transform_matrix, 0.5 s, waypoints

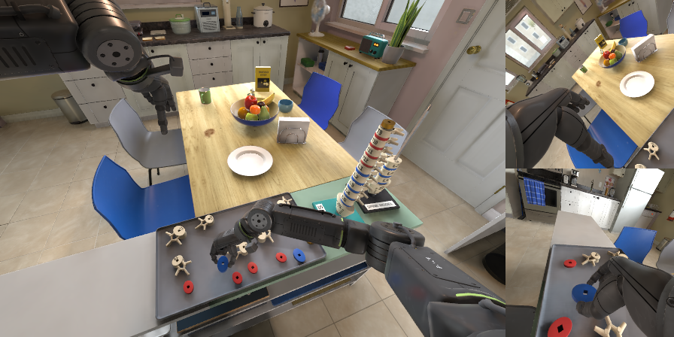R 376 44 54, -41 16 -90, 37 93 -1, 18, tips 12 18 104, 12 60 105, 5 37 55, -8 33 50, -17 33 45. L 556 121 435, 0 0 -100, -100 0 0, 81, tips 13 10 103, 18 -89 104, 3 -90 105, -11 -90 102, -24 -88 86. Base. Head -8 44. Camera 135 -11 663, 71 -10 -70, -14 -99 0
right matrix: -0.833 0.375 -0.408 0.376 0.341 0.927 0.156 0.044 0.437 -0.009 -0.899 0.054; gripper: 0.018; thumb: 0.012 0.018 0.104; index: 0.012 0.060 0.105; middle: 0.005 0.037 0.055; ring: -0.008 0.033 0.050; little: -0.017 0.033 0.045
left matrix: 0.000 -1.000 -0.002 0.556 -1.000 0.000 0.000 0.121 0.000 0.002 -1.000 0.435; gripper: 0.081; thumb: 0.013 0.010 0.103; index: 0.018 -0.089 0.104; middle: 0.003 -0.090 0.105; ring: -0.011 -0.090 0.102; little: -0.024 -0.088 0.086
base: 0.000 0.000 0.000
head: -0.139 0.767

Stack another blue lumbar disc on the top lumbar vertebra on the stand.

right matrix: -0.712 0.598 -0.368 0.426 0.594 0.793 0.139 -0.034 0.375 -0.119 -0.919 0.194; gripper: 0.003; thumb: 0.014 0.027 0.103; index: 0.014 0.051 0.104; middle: 0.005 0.038 0.055; ring: -0.009 0.034 0.050; little: -0.018 0.035 0.044
left matrix: 0.000 -1.000 -0.001 0.555 -1.000 0.000 0.000 0.121 0.000 0.001 -1.000 0.435
head: -0.141 0.767
